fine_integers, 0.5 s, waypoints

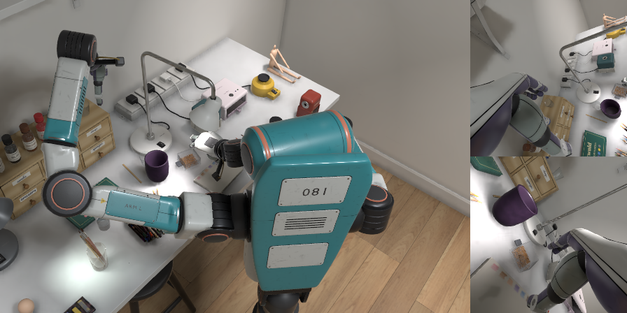R 487 188 93, 46 -3 -89, 59 76 28, 90, tips 15 -5 122, 24 99 121, 6 100 123, -9 31 78, -19 32 70. L 413 470 451, 0 0 -100, -100 0 0, 93, tips 15 10 122, 21 -103 119, 4 -105 123, -13 -106 119, -28 -101 98. Camera -599 271 1277, 66 -11 -74, -11 -99 6
48738,18822,9259,9363,25059,1827,8967,1495,-501,12194,2361,9911,12056,609,10021,12292,-886,3142,7792,-1869,3223,7036,41345,47027,45122,-22208,22213,19,9310,1498,967,12204,2126,-10339,11906,401,-10492,12290,-1256,-10561,11937,-2837,-10150,9842

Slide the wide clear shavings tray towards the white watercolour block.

51280,26228,6197,14549,22833,-900,8940,1501,-499,12222,2371,9968,12037,607,10038,12291,-895,3128,7743,-1738,3293,7068,41348,47032,45110,-22216,22223,6,9310,1498,967,12204,2126,-10339,11906,401,-10492,12290,-1256,-10561,11937,-2837,-10150,9842
